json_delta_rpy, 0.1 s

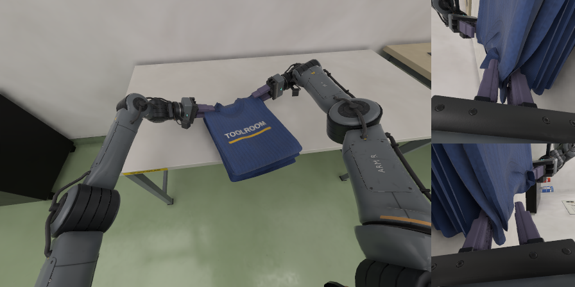R 635 -396 885, 2 94 -33, 1 33 94, 36. L 640 -177 885, -1 -94 -34, 1 34 -94, 18. Base. Head -23 57. Camera 225 -27 1318, 50 -21 -84, -39 -92 0

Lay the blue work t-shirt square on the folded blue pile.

{"right": {"position": {"x": -0.4, "y": 0.8, "z": 2.2}, "grip": 0.39}, "left": {"position": {"x": 0.1, "y": -1.5, "z": 2.3}, "grip": 0.38}}
